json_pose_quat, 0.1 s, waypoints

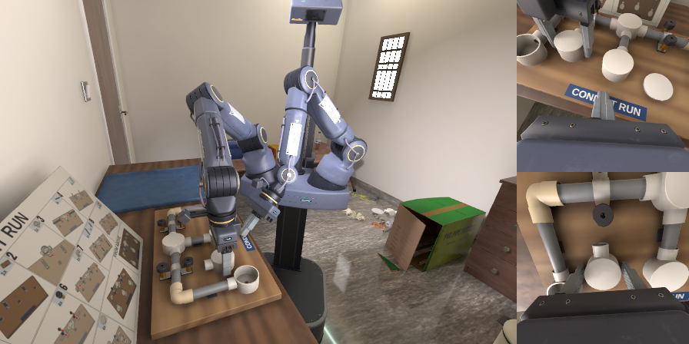R 577 -142 38, 0 0 -100, -82 -57 0, 68. L 442 -123 35, 50 -47 -72, -67 -74 1, 0. Base. Camera 1032 40 478, -91 -19 -36, -22 97 4
{"right": {"position": [0.577, -0.142, 0.038], "rotation": [0.002, -0.885, 0.466, 0.000], "gripper": 0.068}, "left": {"position": [0.442, -0.123, 0.035], "rotation": [0.139, 0.867, -0.332, 0.344], "gripper": 0.000}, "base": [0.000, 0.000, 0.000]}

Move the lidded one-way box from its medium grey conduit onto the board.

{"right": {"position": [0.577, -0.142, 0.037], "rotation": [0.000, -0.885, 0.466, 0.000], "gripper": 0.066}, "left": {"position": [0.438, -0.114, 0.014], "rotation": [0.122, 0.878, -0.335, 0.320]}}
